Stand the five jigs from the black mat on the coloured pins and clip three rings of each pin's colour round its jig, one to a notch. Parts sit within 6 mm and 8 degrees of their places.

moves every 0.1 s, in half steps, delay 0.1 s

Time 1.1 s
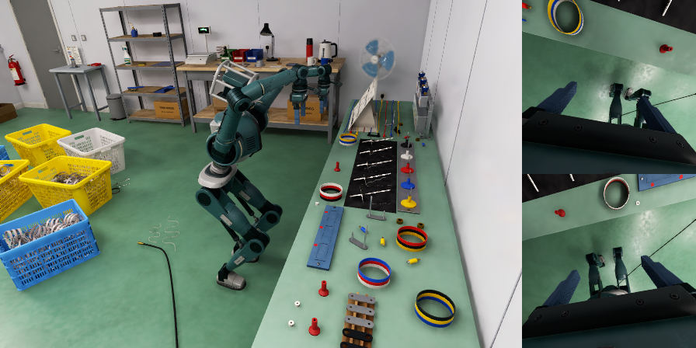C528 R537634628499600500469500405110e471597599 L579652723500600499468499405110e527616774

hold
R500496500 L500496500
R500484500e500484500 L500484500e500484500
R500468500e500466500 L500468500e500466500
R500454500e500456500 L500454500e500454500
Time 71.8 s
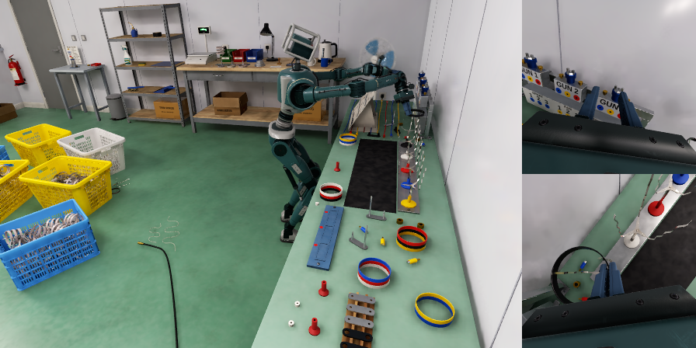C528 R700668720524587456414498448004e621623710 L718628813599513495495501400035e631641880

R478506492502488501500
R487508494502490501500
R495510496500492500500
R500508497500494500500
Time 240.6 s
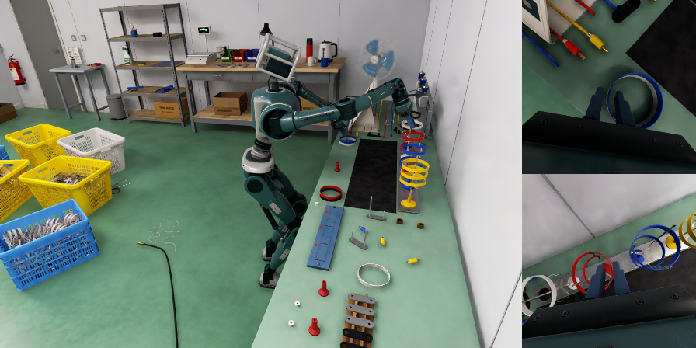C528 R674654637543587477451501413016e586619614 L624713769550586510519501402022e547644816

hold
L500500500
L500500500500498500478
hold
hold
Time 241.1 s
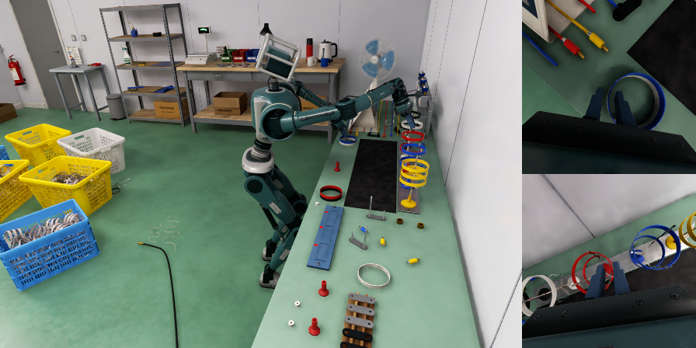C528 R674654637543587477451501413016e586619614 L624714769550586510519501402018e547645816

hold
hold
hold
hold
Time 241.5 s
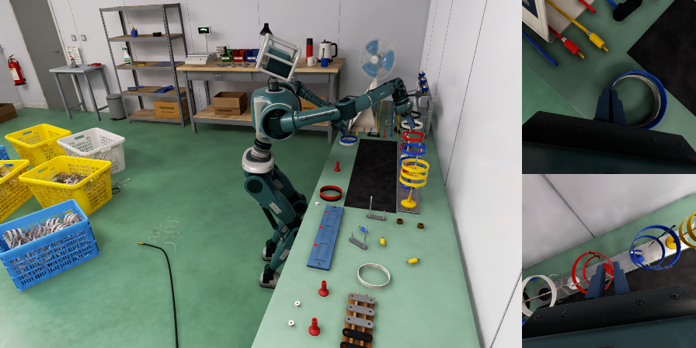C528 R674654637543587477451501413016e586619614 L624714769550586511519501402003e547645816

hold
R496502507500496494540 L500486500
R493506517499490489540 L503468497
R486512528499482480540 L506442490
R481514537500478476540 L511424478
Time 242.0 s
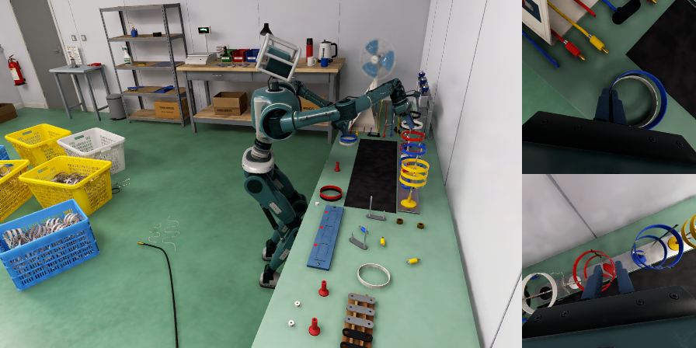C528 R673654639547585478454502411029e586619610 L624711769550586511519501402003e547644816

R478516540500474473540e482506444 L519410466
R479516542500474473540 L527404454
R477516544501474472540 L529402448
R477516544501474472540 L528402447502498501500e563472470
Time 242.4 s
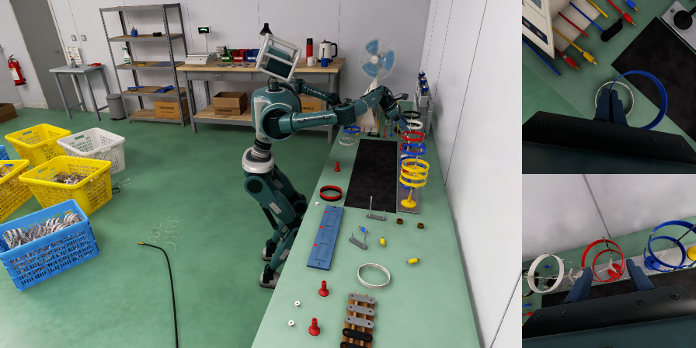C528 R669657647565575487471509405065e582621600 L628693763550586510519500402003e552641814

R477514544500474473537 L529402446e564468466
R477514544500476473500 L531400447
R476512545499476470500 L531400447
R475514544499474470500 L531402447
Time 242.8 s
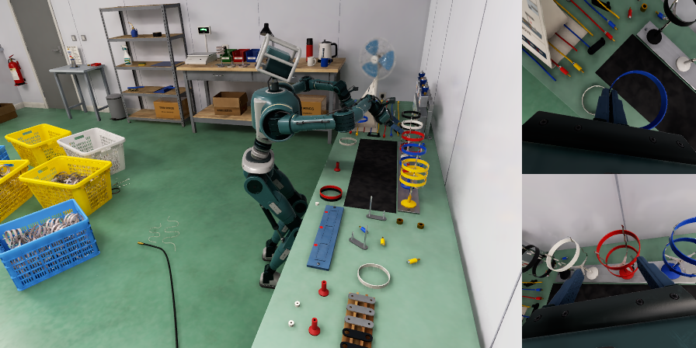C528 R665660655578562498488512401096e580625593 L633675753549586511520501402003e565636807

R475514544500474473500e495520485 L530404444500498500500
R475514544500474473500 L532414443
R473512546500474473500 L537434434
R472514544501474472500 L542458422500498500500
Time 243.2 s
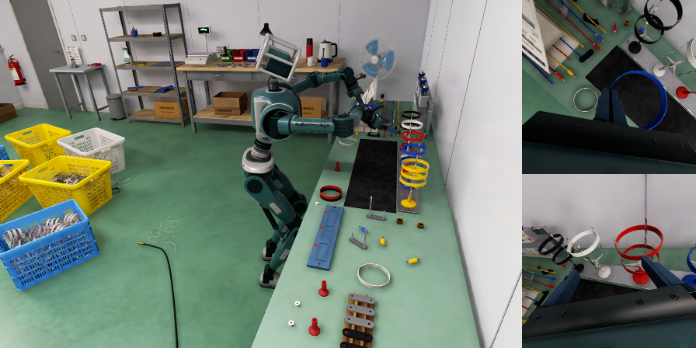C528 R659663666589543515511512401110e579630590 L640653740549587511521501402003e577627795

R473512546499476470500 L547484411
R472512544499476470500 L549506405
R470512546501474472500 L553518400500498500500e546492402
R473510540500476473500 L553520403e538492403
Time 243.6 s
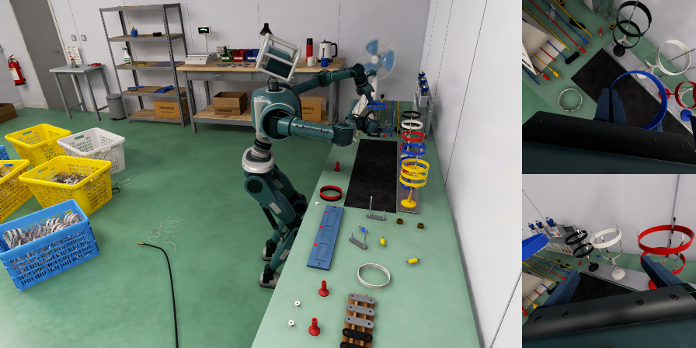C528 R653666675592524532531507405110e578639588 L649648722548587512522501402003e589624778

R477508536499480477500 L543514418
R482506527499486483500 L530512441
R490504515499492492500 L518508470
hold
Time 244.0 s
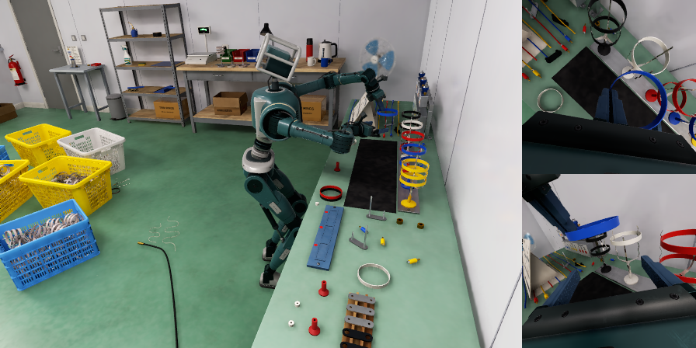C528 R648668683589510545545500411110e577647588 L658651705547587513523502403003e595623760

hold
L499500502
B500500499
B500497491
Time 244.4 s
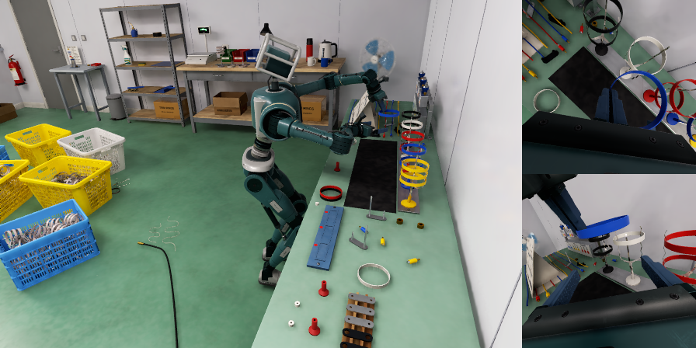C528 R647668683588509546546500411110e577648588 L659651704548587512523501403003e595623759

B500493477
B499488459
B498484445
B498481435
